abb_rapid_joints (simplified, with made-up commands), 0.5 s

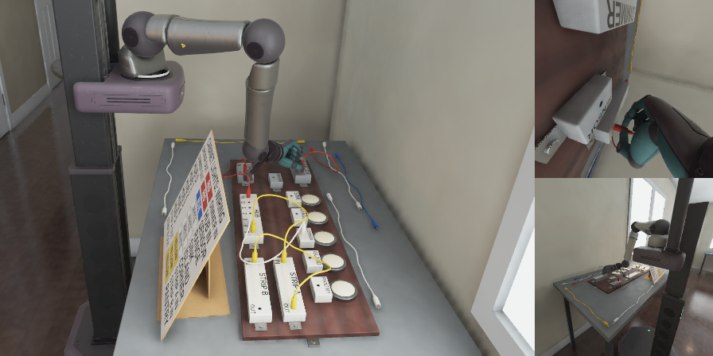R joints 33 85 19 105 119 54 91, 534 46 859, 87 0 -49, 1 100 2, 1, tips 16 35 107, 19 56 108, 6 45 63, -10 43 56, -22 42 51. Torso joints 853. Base. Camera 223 -1281 1510, 13 88 -46, 99 -11 6
MoveAbsJ [33.2,84.8,18.6,105.1,118.9,54.3,91.2], v10, fine, tool0;
g_MoveTo 0.6;
Set_thumb [15.6,35.0,106.8];
Set_index [18.7,56.3,108.3];
Set_middle [6.4,44.8,62.8];
Set_ring [-10.0,43.2,56.3];
Set_little [-22.1,42.0,51.1];
Set_torso [853.1];
Set_base [0.0,0.0,0.0];

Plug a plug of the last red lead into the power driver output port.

MoveAbsJ [33.1,85.1,18.6,104.9,118.9,54.2,91.1], v10, fine, tool0;
Set_thumb [17.4,41.5,103.2];
Set_index [19.6,49.9,104.9];
Set_middle [6.4,44.7,63.2];
Set_ring [-10.1,43.3,56.2];
Set_little [-21.7,42.0,51.0];
Set_base [0.0,-0.1,0.0];
